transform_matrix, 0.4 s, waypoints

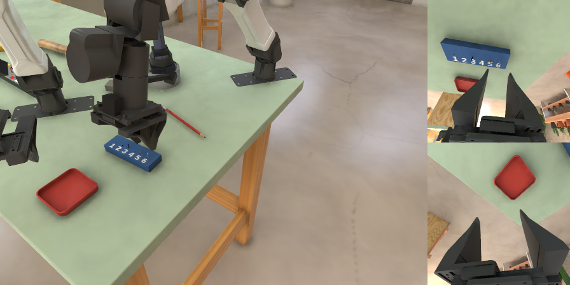R 397 -297 128, 7 2 -100, -4 100 1, 75. L 333 -87 61, 20 -20 -96, 76 65 2, 37. Camera 792 -89 451, -71 22 -67, 29 96 1
right matrix: -0.997 -0.042 0.067 0.397 -0.041 0.999 0.017 -0.297 -0.067 0.014 -0.998 0.128; gripper: 0.075
left matrix: -0.622 0.758 0.196 0.333 0.731 0.652 -0.202 -0.087 -0.281 0.017 -0.960 0.061; gripper: 0.037

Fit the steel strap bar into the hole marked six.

right matrix: -0.997 -0.042 0.066 0.397 -0.041 0.999 0.017 -0.297 -0.067 0.014 -0.998 0.128
left matrix: -0.622 0.759 0.194 0.325 0.730 0.651 -0.208 -0.077 -0.284 0.013 -0.959 0.101; gripper: 0.075
